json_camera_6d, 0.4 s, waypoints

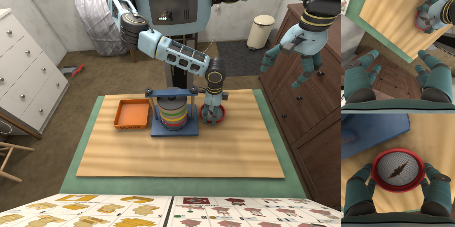R 186 -10 695, 15 60 78, 37 -77 52, 102, tips 18 -59 132, 19 59 132, -19 59 132, -19 -59 132. L 329 -119 457, 9 58 81, -61 -61 51, 79, tips 19 48 131, 19 -48 131, -19 -48 131, -19 48 131. Base. Camera 1404, -9 -58 -81
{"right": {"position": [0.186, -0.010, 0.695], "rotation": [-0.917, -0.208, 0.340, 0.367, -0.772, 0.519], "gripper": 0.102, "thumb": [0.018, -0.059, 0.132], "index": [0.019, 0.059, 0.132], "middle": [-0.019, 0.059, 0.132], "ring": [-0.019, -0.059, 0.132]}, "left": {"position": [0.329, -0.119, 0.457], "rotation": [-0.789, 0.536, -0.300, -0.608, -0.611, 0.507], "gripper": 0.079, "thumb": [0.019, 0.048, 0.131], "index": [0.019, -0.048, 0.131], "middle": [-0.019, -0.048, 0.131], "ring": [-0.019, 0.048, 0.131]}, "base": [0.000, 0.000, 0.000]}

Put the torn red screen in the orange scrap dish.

{"right": {"position": [0.158, -0.059, 0.670], "rotation": [-0.910, -0.218, 0.354, 0.383, -0.769, 0.512], "gripper": 0.087, "thumb": [0.018, -0.047, 0.135], "index": [0.019, 0.039, 0.135], "middle": [-0.019, 0.039, 0.135], "ring": [-0.019, -0.040, 0.136]}, "left": {"position": [0.329, -0.119, 0.457], "rotation": [-0.789, 0.536, -0.300, -0.608, -0.611, 0.507], "gripper": 0.080, "thumb": [0.019, 0.048, 0.131], "index": [0.019, -0.048, 0.131], "middle": [-0.019, -0.048, 0.131], "ring": [-0.019, 0.048, 0.131]}, "base": [0.000, 0.000, 0.000]}
